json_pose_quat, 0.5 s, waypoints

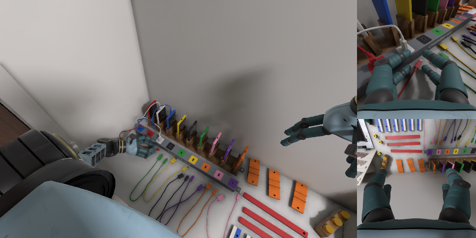R 453 -109 427, 0 0 -100, 0 100 0, 112, tips 19 -66 131, 19 66 131, -19 66 131, -19 -66 131. L 391 393 34, 70 -60 -38, -65 -76 0, 20, tips 19 18 131, 19 -18 131, -19 -19 131, -19 19 131. Base. Camera 116 45 772, 52 36 -78, 57 -82 0
{"right": {"position": [0.453, -0.109, 0.427], "rotation": [0.001, 0.000, -1.000, 0.001], "gripper": 0.112, "thumb": [0.019, -0.066, 0.131], "index": [0.019, 0.066, 0.131], "middle": [-0.019, 0.066, 0.131], "ring": [-0.019, -0.066, 0.131]}, "left": {"position": [0.391, 0.393, 0.034], "rotation": [0.196, 0.778, -0.286, 0.524], "gripper": 0.020, "thumb": [0.019, 0.018, 0.131], "index": [0.019, -0.018, 0.131], "middle": [-0.019, -0.019, 0.131], "ring": [-0.019, 0.019, 0.131]}, "base": [0.000, 0.000, 0.000]}

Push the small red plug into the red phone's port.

{"right": {"rotation": [0.000, 0.000, -1.000, 0.001]}, "left": {"position": [0.400, 0.379, 0.027], "rotation": [0.201, 0.781, -0.298, 0.511], "gripper": 0.021, "thumb": [0.019, 0.019, 0.131], "index": [0.019, -0.019, 0.131], "middle": [-0.019, -0.018, 0.131], "ring": [-0.019, 0.018, 0.131]}}
